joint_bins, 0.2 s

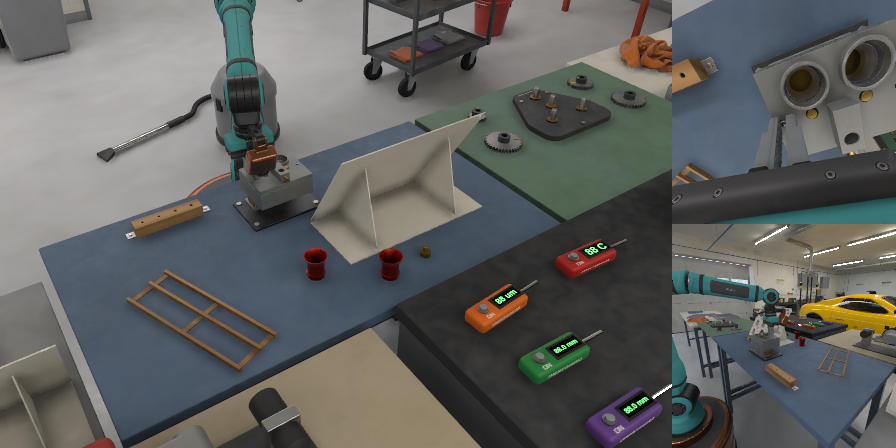R joints 0 -9 108 0 81 -17, 562 -1 127, 0 0 -100, -28 96 0, 7. Base. Camera 1912 -6 1030, -77 12 -62, 16 99 0

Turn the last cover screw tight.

128 128 128 128 128 210 0 128 128 128
